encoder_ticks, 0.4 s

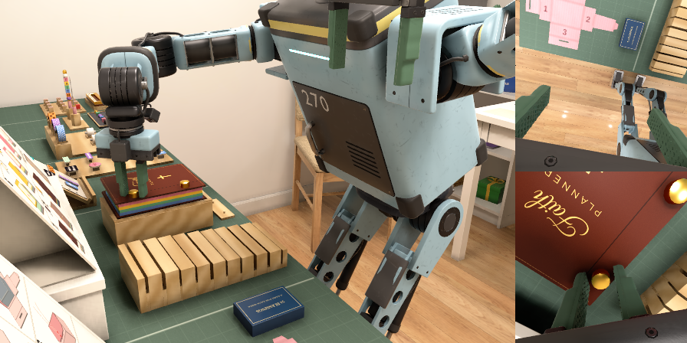R joints 109 22 -88 89 -95 90 -164, 525 -80 110, -1 0 -100, -77 63 0, 29. L joints 20 118 38 117 -49 102 -138, 329 353 402, 0 0 -100, 0 -100 0, 110. Torso joints 424. Base. Camera 738 810 506, -45 -81 -38, -87 49 0
3283,2300,1046,3056,962,3069,178,29,2279,3390,2476,3383,1487,3209,483,110,424,0,0,2048

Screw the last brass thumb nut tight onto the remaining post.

3283,2298,1046,3055,962,3069,184,0,2279,3390,2476,3383,1486,3209,483,110,424,0,0,2048
